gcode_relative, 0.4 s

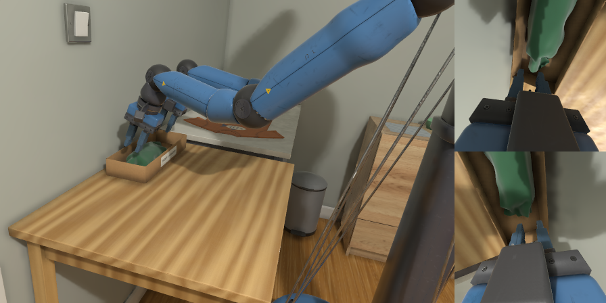R 727 -191 866, 34 4 -94, 93 10 35, 28. L 704 29 866, 34 4 -94, -93 -11 -35, 28. Base. Camera 170 798 1220, 28 -89 -36, -94 -33 11

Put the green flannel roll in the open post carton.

T1 G91 G1 X-67.9 Y-22.8 Z26.6 A0.0 B0.0 C0.0 S59.5
T2 G91 G1 X-71.0 Y8.5 Z25.9 A0.0 B0.0 C0.0 S59.6
